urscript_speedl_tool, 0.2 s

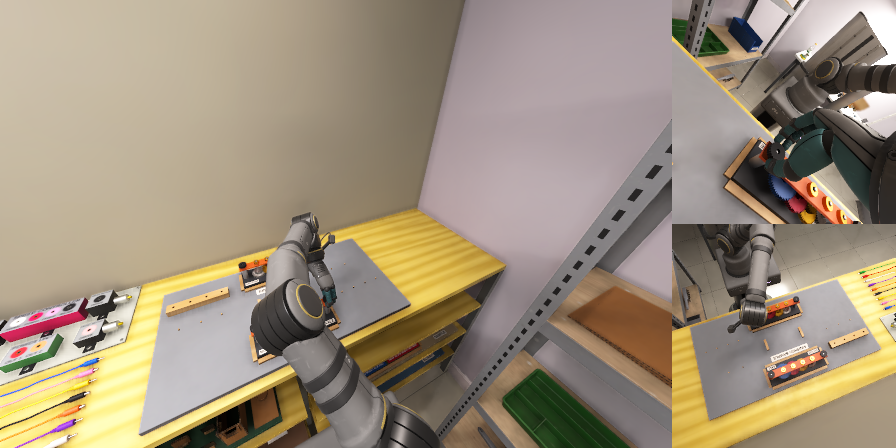R -26 530 418, 2 100 -4, 43 -5 -90, 23, tips 14 21 104, 20 57 106, 6 56 105. Base. Camera 625, 0 55 83, 100 0 0

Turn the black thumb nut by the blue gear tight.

speedl(in_tool([0.000, 0.000, 0.000, 0.00, 0.00, 0.00]), a=5)
rq_move(159)
set_thumb([-0.006, -0.012, 0.001])
set_index([0.000, 0.013, 0.000])
set_middle([0.000, 0.014, 0.000])
set_base([0.000, 0.000, 0.00])
